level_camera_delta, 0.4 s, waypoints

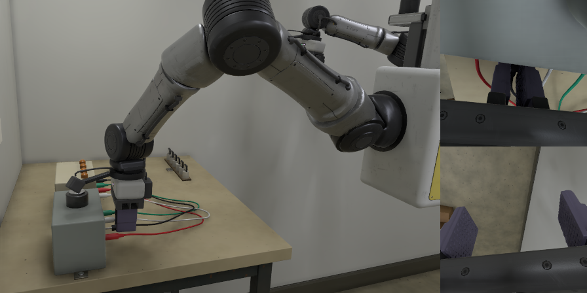R 277 47 1278, -13 99 2, -60 -10 79, 94. L -176 348 712, -4 100 -2, -36 0 93, 11. Base. Camera 405, 1 24 97, 100 -5 0

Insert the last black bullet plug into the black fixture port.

R500500500 L497500499500500500489 B500500500
